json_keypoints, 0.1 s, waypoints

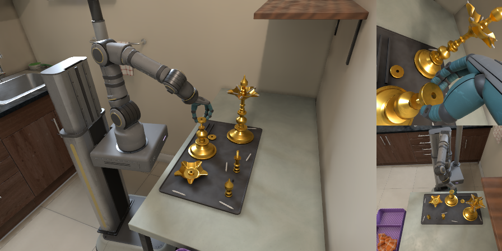R 394 -2 172, 0 -1 -100, 76 65 0, 33, tips 12 15 104, 20 60 105, 5 60 105. Base. Camera 543 -799 660, -21 81 -54, 98 21 -6
{"arm": {"points": [394.2, -1.2, 291.6, 374.1, -19.0, 171.6, 414.5, 15.2, 171.5], "thumb": [12.2, 14.6, 104.2], "index": [20.2, 59.7, 105.4], "middle": [5.4, 60.4, 105.3]}, "base": [0.0, 0.0, 0.000]}

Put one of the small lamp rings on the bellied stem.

{"arm": {"points": [393.5, -0.6, 284.1, 378.6, -14.0, 164.2, 408.6, 11.4, 164.0], "thumb": [13.9, 31.4, 100.5], "index": [19.3, 51.7, 104.0], "middle": [5.1, 52.9, 103.0]}}
